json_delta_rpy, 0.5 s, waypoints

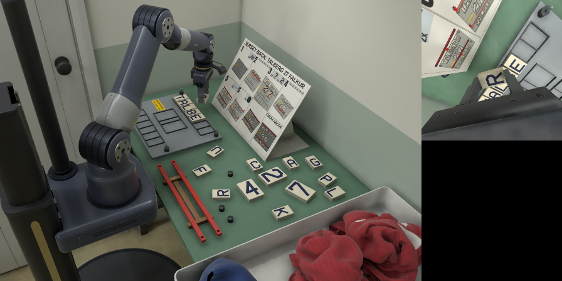R 519 326 86, 0 1 -100, -69 -73 0, 55. Base. Camera -82 -910 925, 36 70 -61, 89 -46 0

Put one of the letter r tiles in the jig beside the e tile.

{"arm": {"position": {"x": -41.8, "y": -71.5, "z": -2.1}, "rotation": {"roll": 0.0, "pitch": 0.1, "yaw": -39.4}, "grip": 0.41}}
